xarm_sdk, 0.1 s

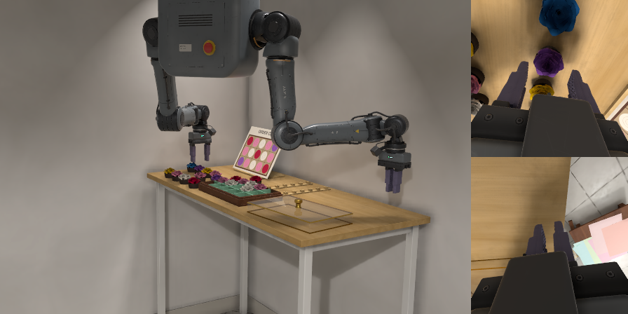R 201 -590 887, 0 0 -100, -28 -96 0, 16. L 474 372 852, 0 0 -100, 89 -45 0, 60. Base. Camera -1684 -1130 1299, 84 51 -16, 52 -85 1
right.set_servo_cartesian([200.6, -590.3, 886.5, -180.0, -0.2, -16.2])
right.set_gripper_position(144)
left.set_servo_cartesian([473.6, 372.1, 852.5, 179.9, -0.1, 63.2])
left.set_gripper_position(544)
base.move(0.0, 0.0, 0.0)

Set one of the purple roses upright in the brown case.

right.set_servo_cartesian([200.7, -590.3, 886.5, -180.0, -0.3, -16.2])
left.set_servo_cartesian([473.1, 373.0, 834.5, 179.8, -0.1, 63.1])
left.set_gripper_position(516)
base.move(-0.1, -0.1, 0.0)
